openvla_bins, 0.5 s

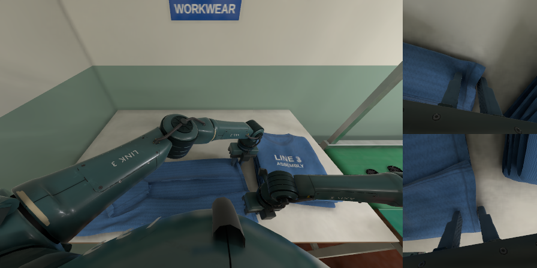R 182 280 485, -10 71 70, 99 1 12, 28. L 166 138 632, -10 73 68, 99 1 13, 27. Base. Head 8 44. Camera 553, 0 -72 -69

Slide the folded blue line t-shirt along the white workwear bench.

126 128 128 126 128 128 51 126 129 128 128 129 127 50 128 128 128 128 128
